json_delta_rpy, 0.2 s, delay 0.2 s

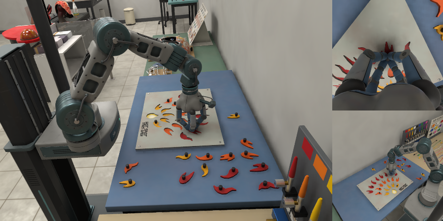R 489 6 31, 0 0 -100, -100 -10 0, 7, tips 0 -13 157, 13 0 158, 0 13 158, -13 0 158. Base. Camera 459 -831 642, -7 84 -53, 100 2 -9

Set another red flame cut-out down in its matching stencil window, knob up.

{"arm": {"grip": 0.16, "thumb": {"thumb_x": 0.0, "thumb_y": -5.1, "thumb_z": 0.1}, "index": {"index_x": 6.7, "index_y": 0.0, "index_z": -0.9}, "middle": {"middle_x": 0.0, "middle_y": 5.6, "middle_z": -0.9}, "ring": {"ring_x": -6.7, "ring_y": 0.0, "ring_z": -1.0}}}
